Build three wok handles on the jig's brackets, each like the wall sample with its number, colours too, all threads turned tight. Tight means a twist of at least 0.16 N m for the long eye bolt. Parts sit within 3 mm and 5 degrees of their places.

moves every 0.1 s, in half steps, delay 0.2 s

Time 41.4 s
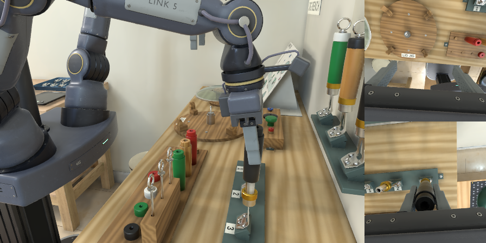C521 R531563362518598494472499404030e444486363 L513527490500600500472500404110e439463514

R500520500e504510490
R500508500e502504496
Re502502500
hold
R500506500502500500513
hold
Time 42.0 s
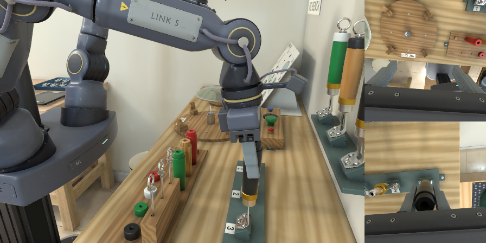C521 R530569362518598494472500404030e445489361 L513527490500600500472500404110e439463514

hold
hold
hold
hold
hold
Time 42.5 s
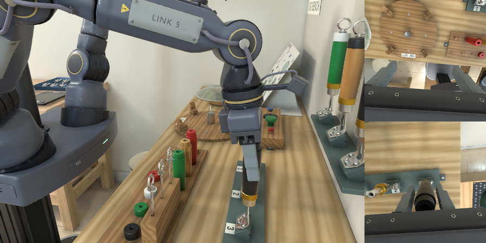C521 R531569362518598495472500404043e445489361 L513527490500600500472500404110e439463514

hold
hold
hold
hold
R498464500500500500503
R496426500
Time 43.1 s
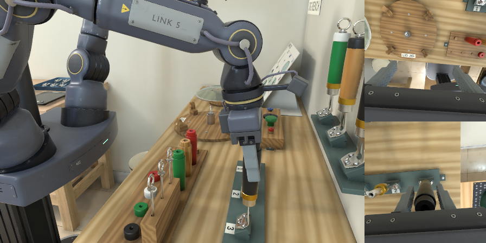C521 R531569362518598495472500404043e445489361 L513527490500600500472500404110e439463515

R494402506
R491396514
R480408535
R465434561
R452476582498500498500
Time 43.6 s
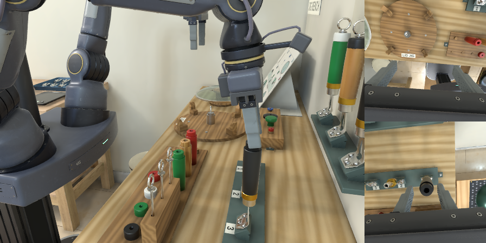C521 R530550363519598495472500404046e441484364 L513527490500600500472500404110e439463515

R448514592
R448538594
R448546592
R450548590
R450548592
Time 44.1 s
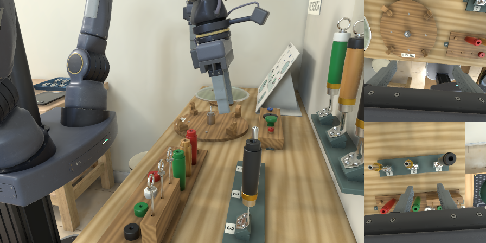C521 R519546384519598494472500404046e432474370 L513527490500600500472500404110e439463514

R450548590
R450552588
R457562576
R463574562
R478574535
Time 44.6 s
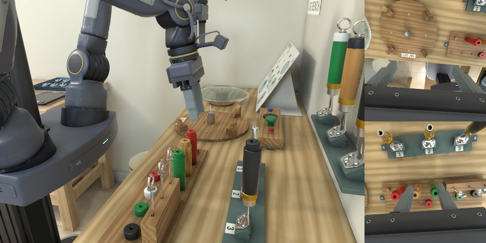C521 R506558408519598494472500404046e431471377 L513527490500600500472500404110e439463514

R489570518500498498500
R494544504
R496514500
hold
hold
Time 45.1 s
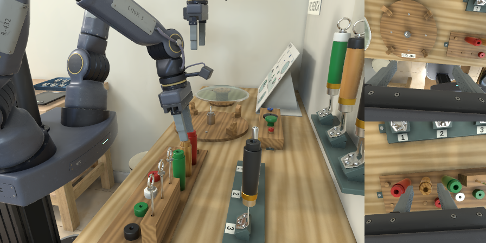C521 R501575418520598494472500404046e437474384 L513527490500600500472500404110e439463514

hold
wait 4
R500526498e512510495
R500550498
R498562498
R496560500
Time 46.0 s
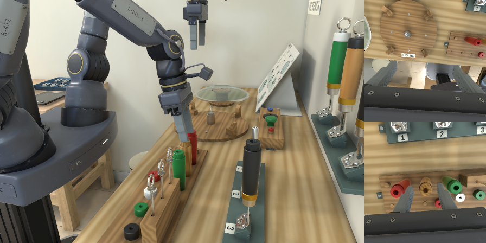C521 R501577418520598494472500404046e439474383 L513527490500600500472500404110e439463514

R496556500
R498548500502500500460
R498530500502500500460
R498512498500500500460
R498504500
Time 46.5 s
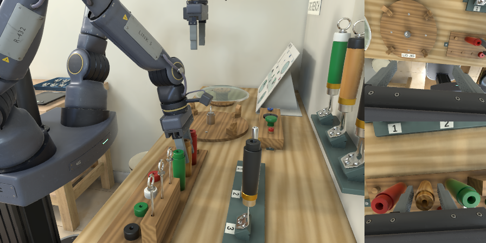C521 R501592418520598494473500404046e446480387 L513527490500600500472500404110e439463514

R498502500500500500466
hold
hold
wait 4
R500466498
R504432494
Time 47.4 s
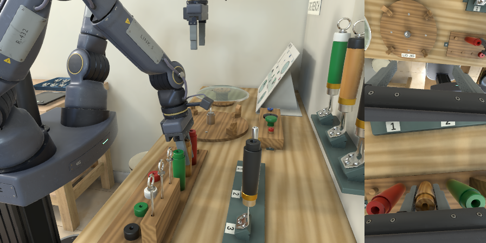C521 R501593417520598494472500404030e447481387 L513527490500600500472500404110e439463514

R521420483
R539426472
R552436462
R558444457
R560450457
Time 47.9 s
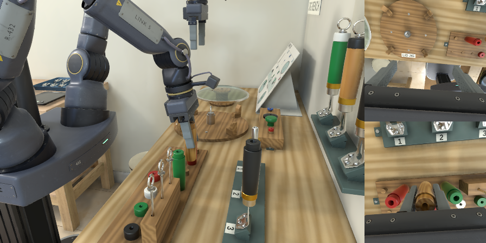C521 R505580415520598495472500404030e441477382 L513527490500600500472500404110e439463514

R562450455
R560452457
R560450455
R560452457
R562450455
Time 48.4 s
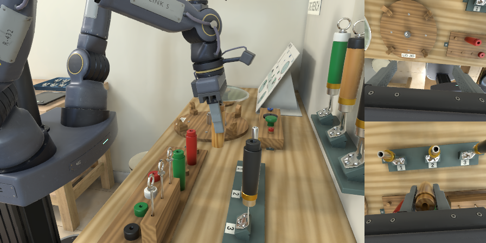C521 R523563402519598495473500404030e443480377 L513527490500600500472500404110e439463514

R556456458
R544462466
R525478481
hold
hold
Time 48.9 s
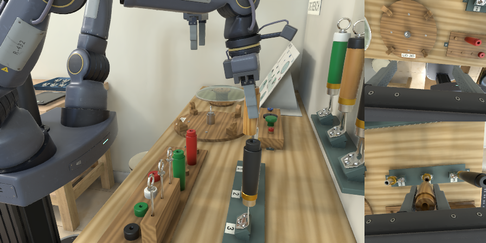C521 R538551392519598495473500404030e450486377 L513527490500600500472500404110e439463515

hold
R498522498498500498500
R498544498
R496552500e507510488
R496546500500502498500
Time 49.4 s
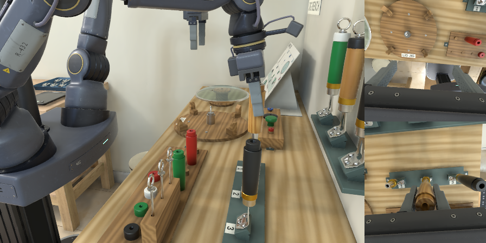C521 R539550391520598495473500404030e451487377 L513527490500600500472500404110e439463515

R498544498
R498546500
R496544500
R496538500
R498522498
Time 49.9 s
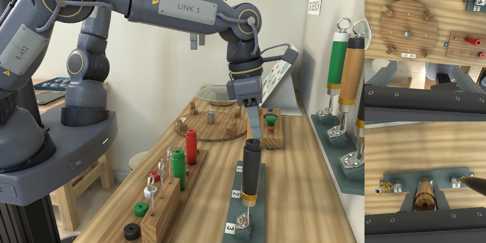C521 R539564391521598494472500404030e453489376 L513527490500600500472500404110e439463515

hold
hold
hold
R496504500500500500513
hold
hold
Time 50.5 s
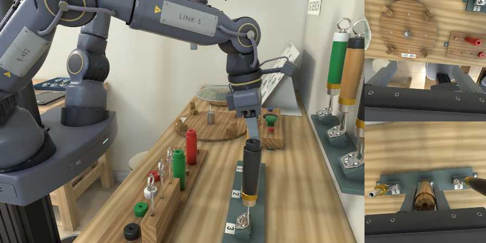C521 R539569391521598494472500404030e454491375 L513527490500600500472500404110e439463514

hold
hold
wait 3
R498464500500500500503
R496428500
R484408503500508498500
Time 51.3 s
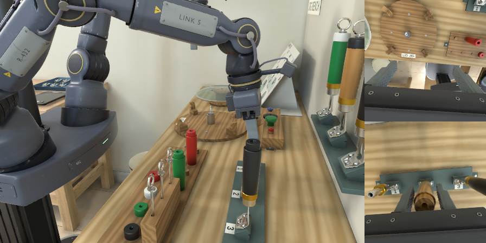C521 R539569391521598494472500404043e454491375 L513527490500600500472500404110e439463515

R468414507500518500500
R452442510498530500500
R441484511498536498500
R435512511498538498500
R435526513500538498500
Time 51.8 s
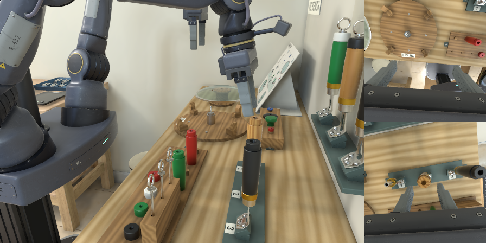C521 R533549392520597491460500408046e446482378 L513527490500600500472500404110e439463515

R435536513500540498500
R435540513498540498500
R435540513498538500500e477484511
R435540515500538500500e482488509
R435540513498540498500
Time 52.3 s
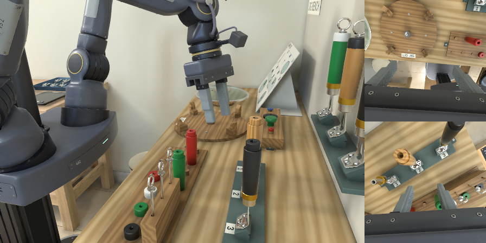C521 R517556396518597482430500428046e437473381 L513527490500600500472500404110e439463514

R437540513498538498500
R439544513498540500500
R448546510498538500500
R466548506500532500500
R482544501500528500500
